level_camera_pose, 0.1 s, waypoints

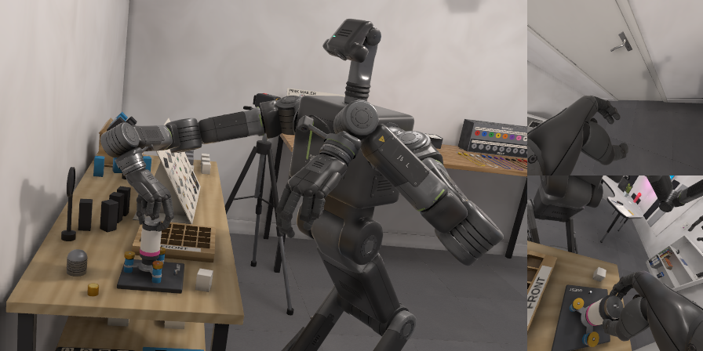R -207 536 1325, 0 100 1, 92 0 -38, 40, tips 15 17 124, 23 72 125, 6 72 125, -10 40 63, -21 39 57. L 114 360 967, -1 100 0, 67 0 74, 45, tips 15 -17 124, 24 -76 125, 6 -77 125, -10 -40 66, -21 -39 59. Base. Camera 690, 4 27 96, 99 -14 0
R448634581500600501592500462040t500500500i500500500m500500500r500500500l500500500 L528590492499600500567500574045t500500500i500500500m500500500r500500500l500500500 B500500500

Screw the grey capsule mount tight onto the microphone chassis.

R449634581500600500556500417026t502523495i499490498m500490497r500500496l500501498 L529590492500600500567500574045m500499500r500500499l501500500 B501500500
